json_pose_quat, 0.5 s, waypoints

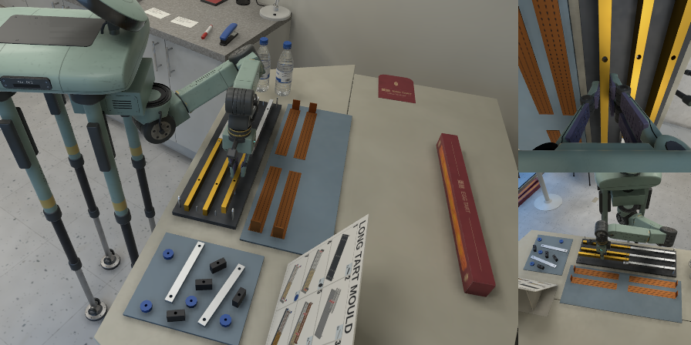R 505 -189 74, 1 0 -100, -97 25 -1, 13. Base. Camera 509 -1084 933, 5 72 -69, 100 -1 5
{"arm": {"position": [0.505, -0.189, 0.074], "rotation": [0.003, -0.611, 0.792, -0.001], "gripper": 0.013}, "base": [0.000, 0.000, 0.000]}

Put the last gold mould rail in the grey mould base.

{"arm": {"position": [0.507, -0.189, 0.069], "rotation": [0.001, -0.611, 0.792, 0.000], "gripper": 0.000}}
